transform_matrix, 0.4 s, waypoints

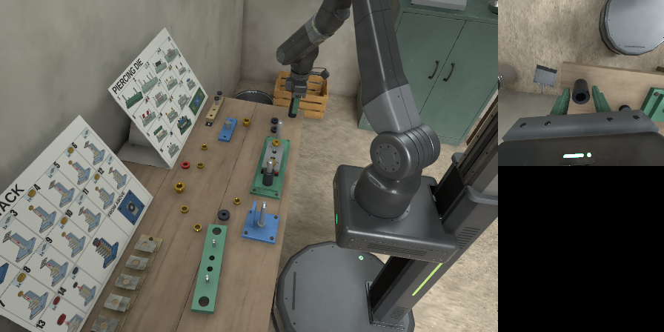R 316 -429 43, 0 0 -100, -13 99 0, 42. Base. Camera 381 665 775, 6 -71 -70, -99 -14 6
matrix: -0.991 -0.132 0.000 0.316 -0.132 0.991 0.001 -0.429 0.000 0.001 -1.000 0.043; gripper: 0.042
base: 0.000 0.000 0.000

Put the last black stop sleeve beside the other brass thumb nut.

matrix: -0.991 -0.132 0.000 0.317 -0.132 0.991 0.001 -0.428 0.000 0.001 -1.000 0.043; gripper: 0.022
